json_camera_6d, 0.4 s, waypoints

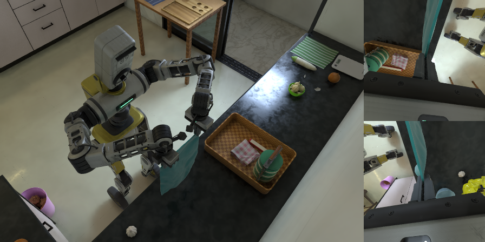R -68 170 1093, -2 58 81, 75 54 -37, 3. L 66 47 1185, -2 58 81, -75 -55 37, 3. Base. Camera 1386, 2 -58 -81
{"right": {"position": [-0.068, 0.170, 1.093], "rotation": [0.657, -0.606, 0.449, 0.753, 0.542, -0.372], "gripper": 0.003}, "left": {"position": [0.066, 0.047, 1.185], "rotation": [-0.662, 0.600, -0.450, -0.749, -0.548, 0.372], "gripper": 0.003}, "base": [0.000, 0.000, 0.000]}

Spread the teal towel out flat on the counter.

{"right": {"position": [-0.068, 0.170, 1.092], "rotation": [0.659, -0.604, 0.447, 0.752, 0.544, -0.374], "gripper": 0.000}, "left": {"position": [0.066, 0.047, 1.185], "rotation": [-0.660, 0.601, -0.451, -0.751, -0.546, 0.371], "gripper": 0.000}, "base": [0.000, 0.000, 0.000]}
